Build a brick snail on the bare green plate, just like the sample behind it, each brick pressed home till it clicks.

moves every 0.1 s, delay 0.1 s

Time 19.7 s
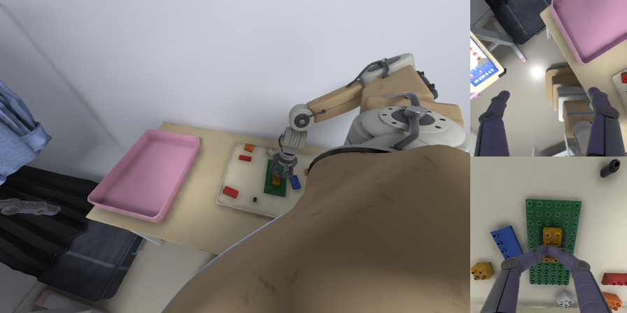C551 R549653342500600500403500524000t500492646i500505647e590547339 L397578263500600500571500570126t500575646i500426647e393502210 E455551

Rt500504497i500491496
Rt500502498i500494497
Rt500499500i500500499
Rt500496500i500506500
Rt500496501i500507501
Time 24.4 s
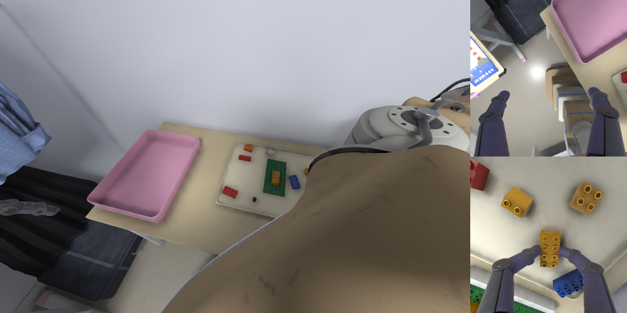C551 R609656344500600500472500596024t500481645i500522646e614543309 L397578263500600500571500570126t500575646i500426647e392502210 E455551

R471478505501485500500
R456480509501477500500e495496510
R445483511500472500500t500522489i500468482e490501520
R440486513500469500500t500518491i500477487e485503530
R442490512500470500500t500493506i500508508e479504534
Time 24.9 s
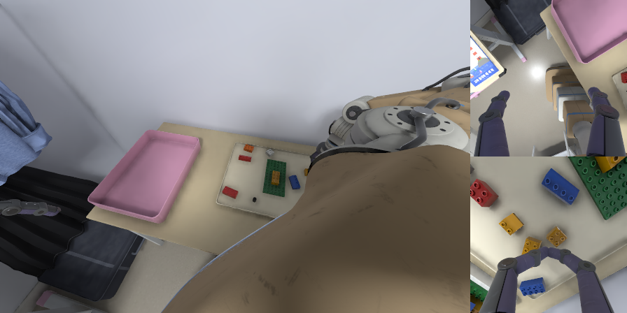C551 R585648350500600501434499575000t500494641i500505640e610541317 L397578263500600500571500570126t500575646i500426647e392503210 E455551

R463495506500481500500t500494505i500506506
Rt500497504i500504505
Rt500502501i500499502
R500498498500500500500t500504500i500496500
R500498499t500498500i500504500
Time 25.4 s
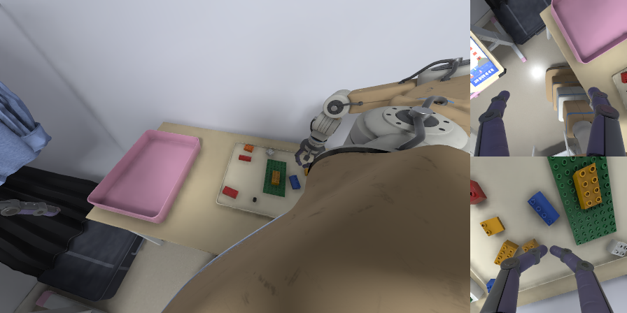C551 R576646352500600501422499563000t500492646i500508647e607542322 L397578263500600500571500570126t500575646i500426647e392502210 E455551

R512498496500507500500t500483500i500517500
R528498492500515500500t500477500i500522500
R544501488500524500500t500482500
R554505485500530500500i500510500
R550507486500527501500e513500476
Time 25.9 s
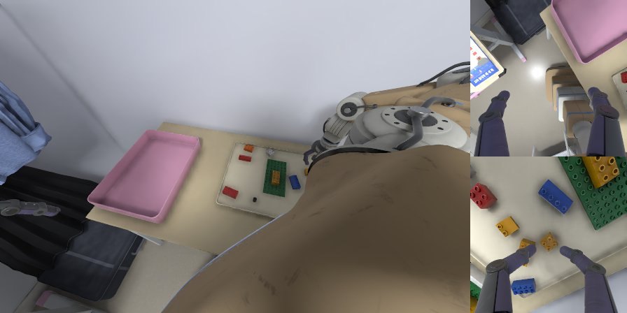C551 R593648347500600500447500585042t500470646i500529647e613540312 L397578262500600500571500570126t500575646i500426647e393502209 E455551

R535507490500519501500e508504484
R520504494500511500500
hold
R501499498
hold
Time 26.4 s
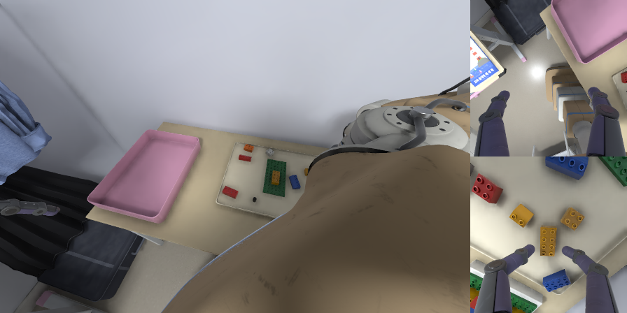C551 R603650345500600500464500593044t500469646i500530647e615541308 L397578263500600500571500570126t500575646i500426647e393502210 E455551

hold
R500504498
R501511498500501499500
R501514499
R500514499t500504500i500496500
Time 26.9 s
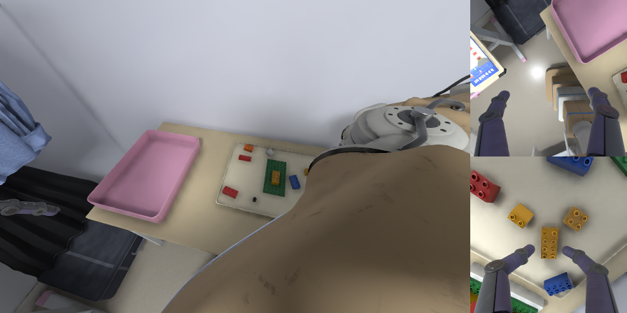C551 R604655344500600500464500593044t500469646i500530647e614542310 L397578263500600500571500570126t500575646i500426647e393502210 E455551

R500510499t500505500i500495500
R500505499t500505500i500495500
R499501499t500505500i500495500
Rt500505500i500495500
Rt500505500i500495500
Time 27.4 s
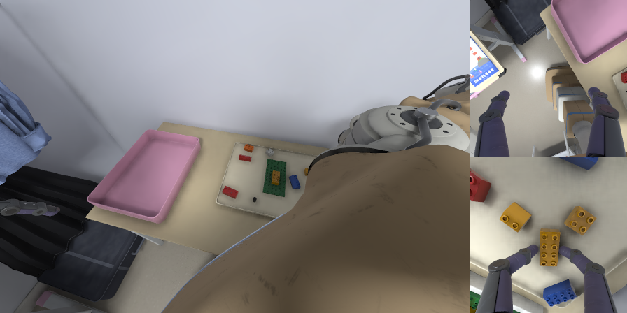C551 R603658344501600500464500593030t500476646i500524647e613544312 L397578263500600500571500570126t500575646i500426647e393502210 E455551

Rt500505500i500495500
Rt500509497i500487496
Rt500520492i500471487
R500498499t500529485i500459476
R499490499i500459476
R498480499500498500500t500529485i500458476
